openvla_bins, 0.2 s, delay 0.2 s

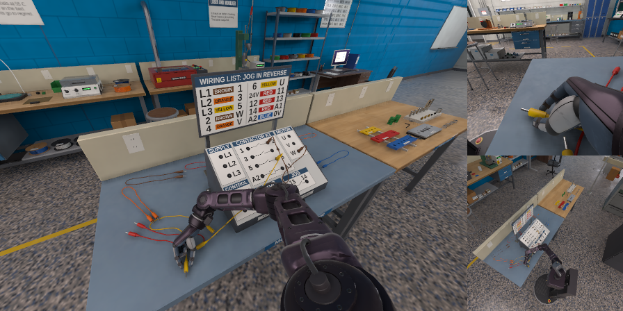R -153 344 551, 16 98 -13, -97 13 -19, 5, tips 14 26 105, 13 50 106, 6 36 57, -8 35 50, -18 34 45. Base. Head -43 35. Camera 610, 0 -82 -58

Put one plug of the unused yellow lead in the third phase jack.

128 119 121 128 128 128 48 128 129 128 128 128 127 128 128 129 128 127 129 127 128 129 128 128 128 128 128
